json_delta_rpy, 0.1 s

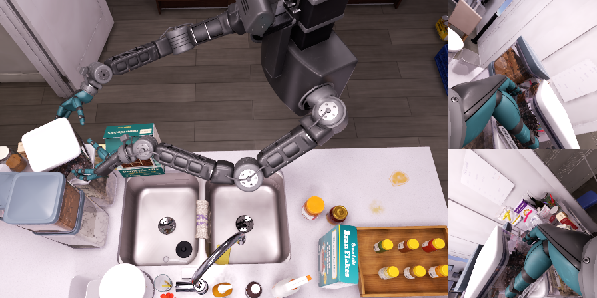R 818 -191 419, 41 90 -12, 85 -43 -32, 96, tips 16 -12 123, 21 105 124, 4 106 125, -13 106 121. L 811 -44 424, 63 -77 -12, -73 -64 24, 96, tips 15 12 123, 21 -103 125, 4 -107 125, -13 -108 121. Base. Camera 591 604 1515, -18 -38 -91, -89 46 -1

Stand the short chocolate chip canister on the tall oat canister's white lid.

{"right": {"position": {"x": -16.5, "y": -3.2, "z": 1.8}, "rotation": {"roll": 0.2, "pitch": 0.2, "yaw": -0.1}}, "left": {"position": {"x": -16.8, "y": 1.8, "z": 1.2}, "rotation": {"roll": -0.1, "pitch": 0.2, "yaw": 0.0}, "ring": {"ring_x": -0.1, "ring_y": 1.2, "ring_z": 0.1}}}
